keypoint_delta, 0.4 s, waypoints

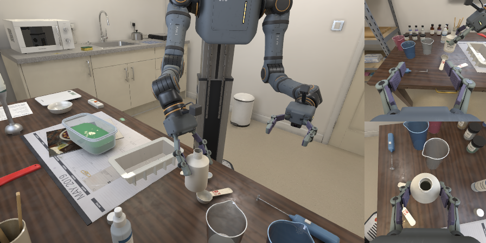R 48 366 466, 39 75 -53, -80 0 -60, 62. L 313 321 551, -62 28 -73, -76 0 64, 92. Camera 501, 1 45 89, 100 -2 0

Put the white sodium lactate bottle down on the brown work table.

R435541503479501476482502503 L500500500
